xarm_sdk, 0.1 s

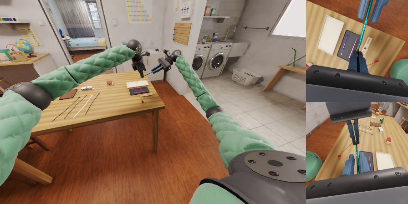R 827 -355 199, 6 90 -43, 95 8 31, 16. L 827 -261 179, 26 -25 -93, -97 -6 -25, 3. Camera 143 -41 486, 72 -33 -61, -41 -91 0
right.set_servo_cartesian([827.0, -354.5, 199.2, 144.2, -57.9, 126.2])
right.set_gripper_position(121)
left.set_servo_cartesian([826.6, -261.3, 178.7, -165.2, -15.2, -90.1])
left.set_gripper_position(26)

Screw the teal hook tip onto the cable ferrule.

right.set_servo_cartesian([825.0, -354.5, 197.6, 118.4, -36.9, 153.3])
left.set_gripper_position(2)
